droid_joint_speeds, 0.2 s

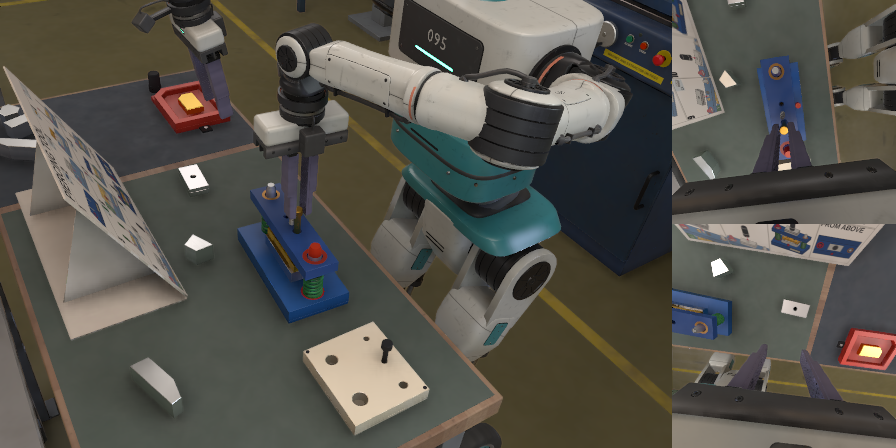R joints 123 42 -119 93 -58 92 44, 435 -239 1035, -21 0 -98, 0 -100 0, 61. L joints 109 23 -100 99 -74 85 -20, 432 64 1003, 1 0 -100, -100 6 -1, 15. Torso joints 364. Base. Camera 830 757 1634, -43 -64 -64, -85 52 7

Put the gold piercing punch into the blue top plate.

[0.00, 0.00, 0.00, 0.00, 0.00, 0.00, 0.00, 0.53, -0.13, 0.00, -0.08, 0.06, -0.14, -0.13, 0.04, 1.00, 0.000, 0.000, 0.000, 0.00]
